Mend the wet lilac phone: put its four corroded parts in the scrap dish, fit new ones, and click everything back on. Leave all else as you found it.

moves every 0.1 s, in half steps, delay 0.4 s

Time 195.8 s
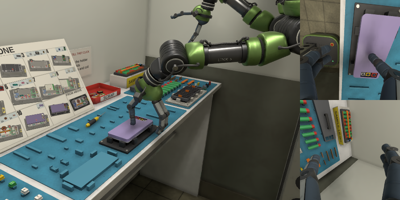C520 R540531581433564536443424530126t500425646i512574647m488574647e636519530 L503591441500600500412500547080t500549647i512452646m488452646e603516435

hold
L501488498
hold
hold
hold
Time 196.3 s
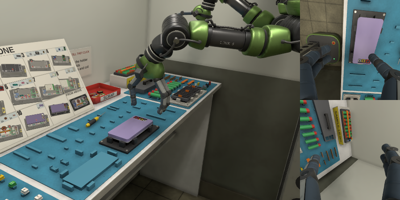C520 R540531581433564536443423530126t500425646i512574647m488574647e636518530 L503575441500600500412500547080t500549646i512452646m488452646e605516435

hold
hold
hold
hold
hold
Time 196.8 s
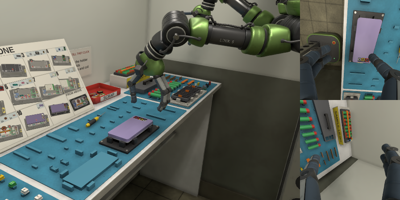C520 R540531581433564536443424530126t500425646i512574647m488574647e636518530 L503573440500600500412500547080t500549646i512452646m488452646e605516435

hold
hold
hold
hold
hold
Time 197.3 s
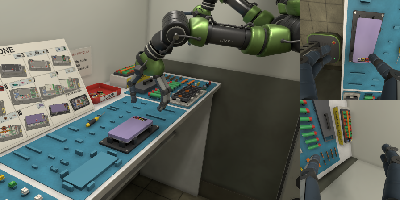C520 R540531581433564536443424530126t500425646i512574647m488574647e636518530 L503573440500600500412500547080t500549646i512452646m488452646e605516435

done
